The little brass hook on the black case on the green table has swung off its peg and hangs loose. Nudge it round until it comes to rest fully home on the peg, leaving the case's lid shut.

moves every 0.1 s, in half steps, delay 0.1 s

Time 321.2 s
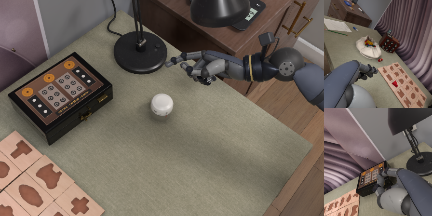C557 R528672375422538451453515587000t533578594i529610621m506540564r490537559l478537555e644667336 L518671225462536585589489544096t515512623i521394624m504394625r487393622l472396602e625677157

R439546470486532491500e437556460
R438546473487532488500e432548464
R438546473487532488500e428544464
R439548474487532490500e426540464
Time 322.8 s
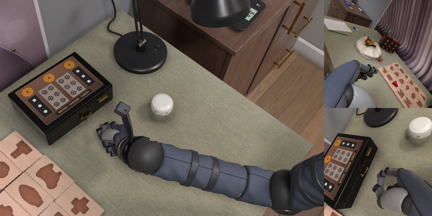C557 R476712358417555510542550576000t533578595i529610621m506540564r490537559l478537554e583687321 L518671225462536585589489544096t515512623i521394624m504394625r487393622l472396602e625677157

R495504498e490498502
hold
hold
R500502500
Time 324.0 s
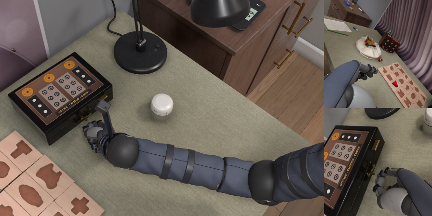C557 R467721366418556510544551574000t533578595i529610621m506540564r490537559l478537554e573685324 L518671225462536585589489544096t515512623i521394624m504394625r487393622l472396602e625676157

R491496505
R492490501
R495486498
R497484497
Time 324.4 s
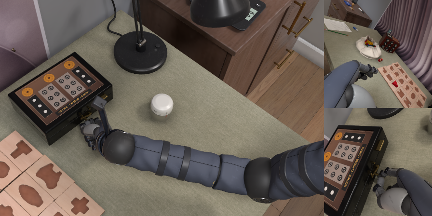C557 R465720367418556510544551574000t533578595i528610621m506540564r490537559l478537554e571684325 L518671225462536585589489544096t515512623i521394624m504394625r487393622l472396602e625676157

R499482498
R501482502i501499501
R503482503i501498501
R504484505i501499501e504500511
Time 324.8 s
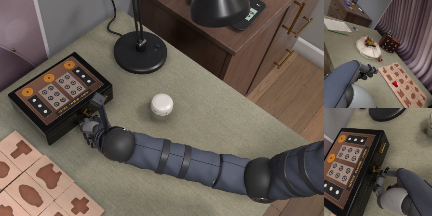C557 R465716367418556510544551574000t533578595i528610621m506540564r490537559l478537554e571684325 L518671225462536585589489544096t515512623i521394624m504394625r487393622l472396602e625676157

R507488506
R507490508
R505492507i500501499
R504494505
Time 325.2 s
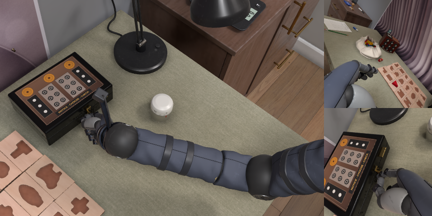C557 R466714368418556510543551574000t533578595i529608622m506540564r490537559l478537554e572684327 L518671225462536585589489544096t515512623i521394624m504394625r487393622l472396602e625677157

Ri500502499
Ri501503499
Ri501504499
hold
R502500499i501505498
R506496487
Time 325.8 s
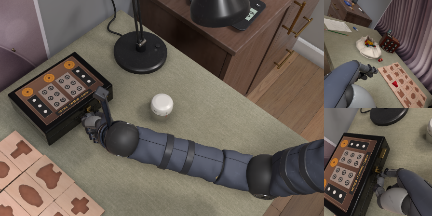C557 R466713368418556510543551574000t533578595i529608622m506540564r490537559l478537554e572684327 L518671225462536585589489544096t515512623i521394624m504394625r487393622l472396602e625677157

R511490474
R519476460
R526462451i499499500e522508485
R533456451i499498501e528504506
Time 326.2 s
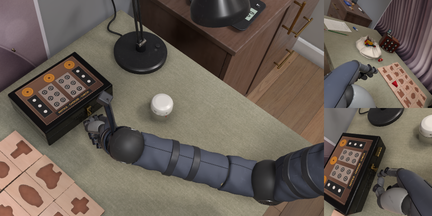C557 R469709362418556510544551574000t533578595i529612620m506540564r490537559l478537554e574685324 L518671225462536585589489544096t515512623i521394624m504394625r487393622l472396602e625677157

R535454457e527502513
R531458464e521504505
R525466471i500499500
R518474480
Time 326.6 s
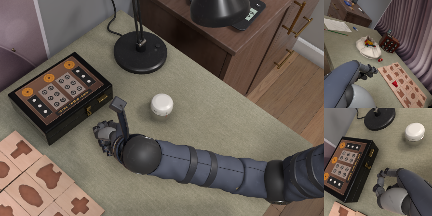C557 R476700353418556510544551574000t533578595i529610621m506540564r490537559l478537554e580686325 L518671225462536585589489544096t515512623i521394624m504394625r487393622l472396602e625676157

R514480486
R508490493
hold
hold
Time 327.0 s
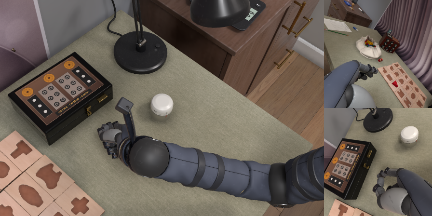C557 R479697351418556510544551574000t533578595i529610621m506540564r490537559l478537554e581687324 L518671225462536585589489544096t515512623i521394624m504394625r487393622l472396602e625676157

hold
hold
hold
hold
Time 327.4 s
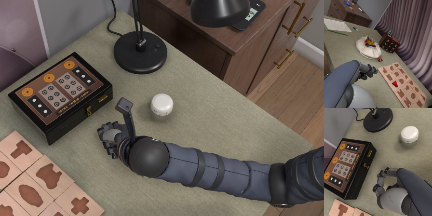C557 R479697351418556510544551574000t533578595i529610621m506540564r490537559l478537554e581687324 L518671225462536585589489544096t515512623i521394624m504394625r487393622l472396602e625677157

hold
hold
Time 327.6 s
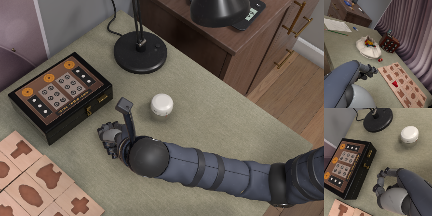C557 R479697351418556510544551574000t533578595i529610621m506540564r490537559l478537554e581687324 L518671225462536585589489544096t515512623i521394624m504394625r487393622l472396602e625677157

hold
hold
hold
hold
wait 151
done
